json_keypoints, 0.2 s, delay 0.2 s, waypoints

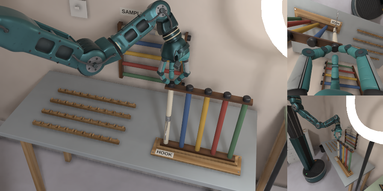R 618 -86 1079, -1 0 -100, -40 92 1, 20, tips 0 -18 152, 16 9 152, -16 9 152. Base. Camera -9 -744 1759, 47 61 -64, 80 -59 2
{"arm": {"points": [619.5, -86.1, 1199.0, 626.2, -104.3, 1078.9, 610.3, -67.3, 1079.2], "thumb": [0.0, -18.4, 152.1], "index": [16.0, 9.2, 151.8], "middle": [-15.9, 9.2, 152.2]}, "base": [0.0, 0.0, 0.000]}

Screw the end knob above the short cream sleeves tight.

{"arm": {"points": [617.6, -86.6, 1195.7, 639.1, -95.9, 1075.8, 596.8, -77.9, 1075.6], "thumb": [0.0, -21.4, 152.1], "index": [18.0, 10.5, 152.1], "middle": [-18.7, 10.8, 152.6]}, "base": [-0.2, 0.0, 0.000]}
